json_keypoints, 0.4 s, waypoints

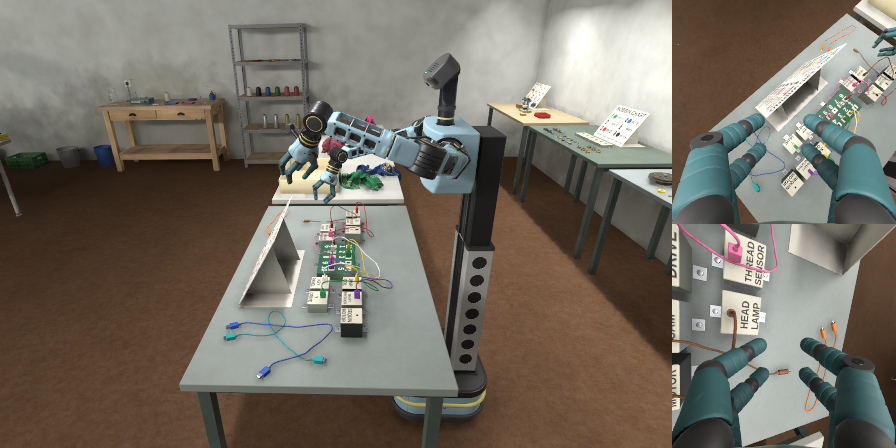R 550 -268 172, 39 22 -89, 90 13 43, 34, tips 19 -25 131, 19 25 131, -19 25 131, -19 -25 131. L 572 363 503, 39 -40 -83, -71 -70 0, 40, tips 19 28 131, 19 -28 131, -19 -28 131, -19 28 131. Base. Camera 394 1538 888, 4 -90 -43, -100 -4 -2
{"right": {"points": [502.8, -294.0, 278.8, 525.9, -271.4, 160.1, 574.3, -264.5, 183.1], "thumb": [18.6, -25.4, 130.8], "index": [18.6, 24.8, 131.0], "middle": [-18.6, 24.6, 130.7], "ring": [-18.6, -25.0, 131.2]}, "left": {"points": [525.2, 411.1, 602.3, 551.3, 342.1, 503.1, 593.6, 384.2, 502.9], "thumb": [18.6, 27.8, 131.1], "index": [18.6, -28.0, 131.1], "middle": [-18.6, -27.9, 130.9], "ring": [-18.6, 28.2, 130.8]}, "base": [0.0, 0.0, 0.000]}

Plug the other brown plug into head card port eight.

{"right": {"points": [511.6, -345.9, 252.7, 565.3, -293.3, 155.3, 606.4, -317.5, 179.6], "middle": [-18.6, 24.8, 130.8], "ring": [-18.6, -24.7, 131.3]}, "left": {"points": [525.3, 410.9, 602.5, 551.5, 342.2, 503.1, 593.6, 384.1, 503.0], "thumb": [18.6, 27.7, 131.0], "middle": [-18.6, -27.5, 130.7], "ring": [-18.6, 27.0, 130.3]}, "base": [-0.3, -0.5, -0.001]}
